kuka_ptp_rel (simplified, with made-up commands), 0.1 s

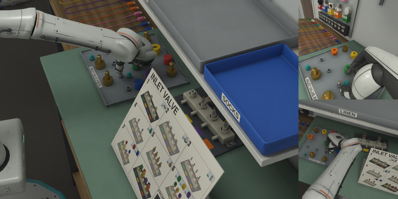R joints -1 13 103 34 66 -77, 588 200 76, -25 33 -91, 75 66 3, 22, tips 21 36 176, 22 98 178, 9 62 105, -14 57 94, -30 55 84. Torso joints 320. Base. Camera 407 -1131 1130, 14 72 -68, 98 -22 -3

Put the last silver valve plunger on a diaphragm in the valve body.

PTP_REL {A1 -0.17, A2 0.02, A3 0.70, A4 0.62, A5 -0.68, A6 -0.36}
GRIP(19.1)
SET_thumb({thumb_x 0.1, thumb_y 3.0, thumb_z 0.0})
SET_index({index_x 0.3, index_y -3.7, index_z 0.1})
